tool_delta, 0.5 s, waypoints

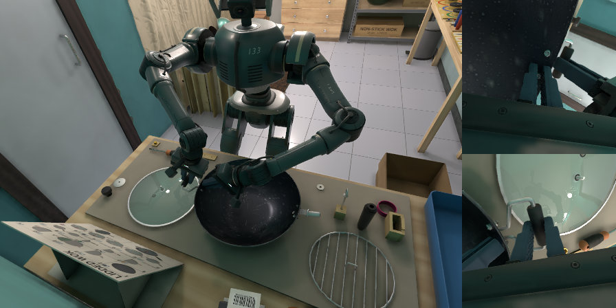R -215 639 554, -30 94 14, -87 -34 36, 17. L -146 655 537, -83 49 26, -49 -87 6, 7. Base. Camera 748, -7 69 72, 100 10 0

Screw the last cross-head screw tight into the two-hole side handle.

R500498499501500499483 L497502502497499543497 B500500500
